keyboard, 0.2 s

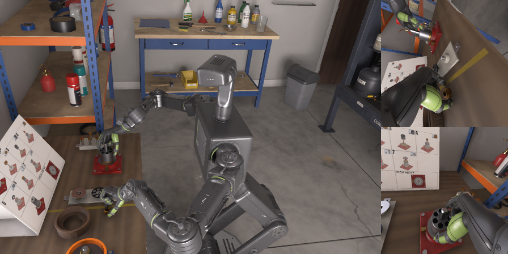R -334 908 1168, -18 90 -40, -92 -1 40, 48, tips 15 4 124, 15 90 125, 6 44 74, -10 40 66, -21 39 60. L -270 978 881, -48 85 -22, 41 0 -91, 22, tips 14 -21 125, 15 -73 126, 7 -43 74, -10 -40 66, -21 -39 59. Base. Camera 992, 3 54 84, 100 -6 0

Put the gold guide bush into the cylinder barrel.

R> x1 L> x16 thumb 0 -1 0 index 0 2 -1
